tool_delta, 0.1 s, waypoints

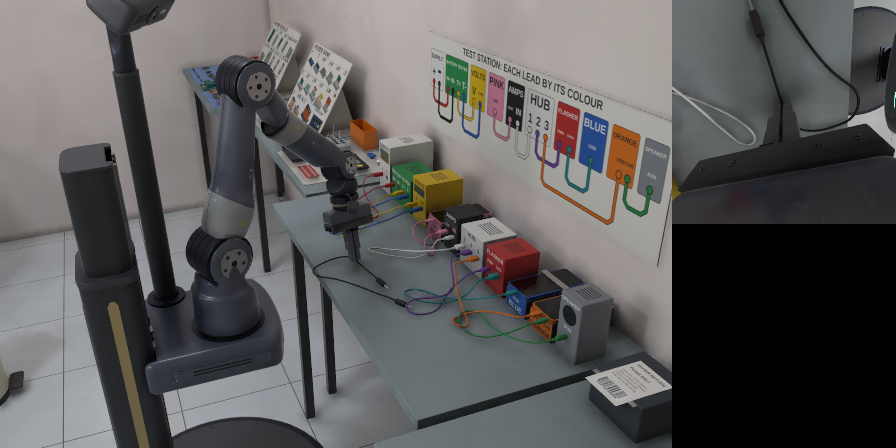R 9 812 1456, 13 97 -21, -87 1 -50, 2. Base. Camera 1638, -2 45 89, 100 4 0

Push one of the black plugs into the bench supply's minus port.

R461497501500500500498 B500500500
